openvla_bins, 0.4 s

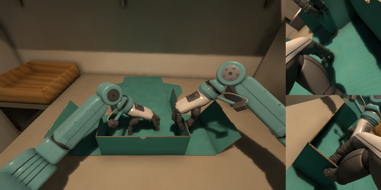R 143 109 479, 0 83 55, -100 -1 3, 0, tips 16 38 124, 21 51 125, 4 52 126. L 4 142 551, 3 80 60, -97 16 -16, 96, tips 15 12 122, 21 -105 124, 4 -101 126. Base. Head 0 36. Camera 451, 0 -81 -58

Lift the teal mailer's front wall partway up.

128 129 137 132 128 129 0 127 128 128 128 128 128 128 128 128 128 128 128 128 128 128 255 127 128 128 128 128 128 128 123 127 128 128 128 128 128
